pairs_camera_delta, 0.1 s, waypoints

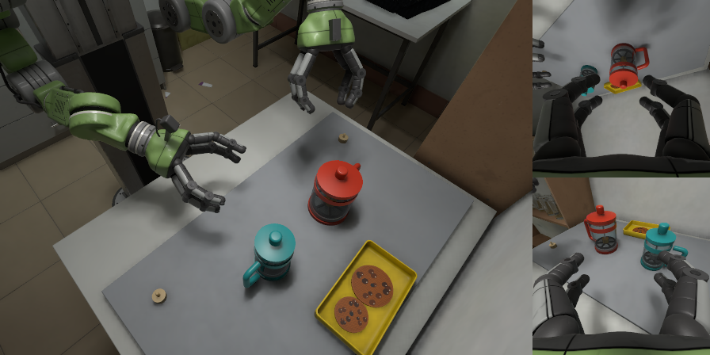R -75 -1 582, 90 41 16, -26 78 -57, 105, tips 18 -60 147, 18 60 147, -18 60 146, -18 -59 147. L 112 -141 572, 9 92 38, 97 -16 16, 60, tips 18 38 146, 18 -38 146, -18 -37 146, -18 37 146. Base. Camera 600, 4 -59 -81

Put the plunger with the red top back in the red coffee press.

done
